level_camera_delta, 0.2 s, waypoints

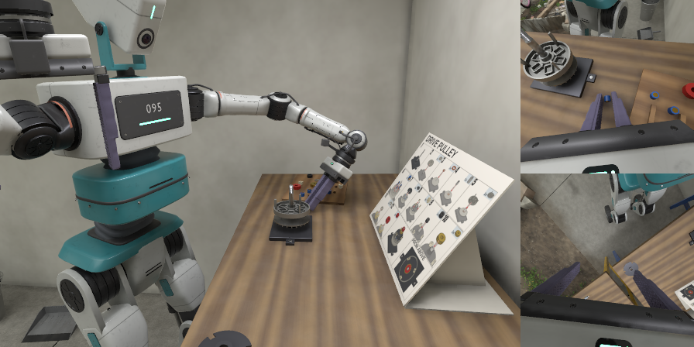R -275 112 419, 0 100 1, 82 -1 57, 128. L 147 432 1018, -61 79 -11, -18 0 98, 22. Camera 1273, -1 30 95, 100 5 0

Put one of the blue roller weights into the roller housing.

R500500500 L501489501501492497500
